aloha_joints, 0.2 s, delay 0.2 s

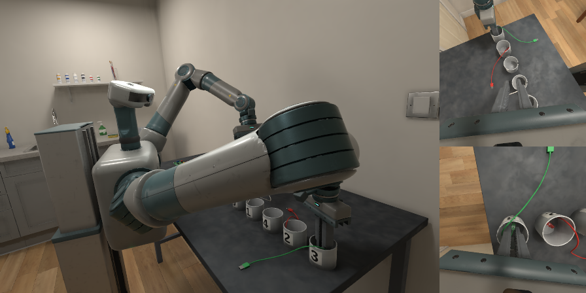R joints -49 131 41 114 -72 67 51, 541 -335 30, 0 -1 -100, 3 100 -1, 10. L joints 146 16 -133 110 -20 42 134, 494 -30 201, -2 -42 -91, -100 5 0, 20. Torso joints 523. Base. Camera 133 -792 488, 27 94 -23, 95 -29 -8
[2.553, 0.282, -2.313, 1.928, -0.349, 0.739, 2.345, 0.15, -0.857, 2.279, 0.723, 1.986, -1.254, 1.175, 0.893, 0.08, 0.523, 0.000, 0.000, 0.000]

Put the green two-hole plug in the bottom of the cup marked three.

[2.553, 0.282, -2.313, 1.928, -0.349, 0.739, 2.345, 0.15, -0.861, 2.277, 0.726, 1.988, -1.259, 1.173, 0.855, 0.00, 0.523, 0.000, 0.000, 0.000]
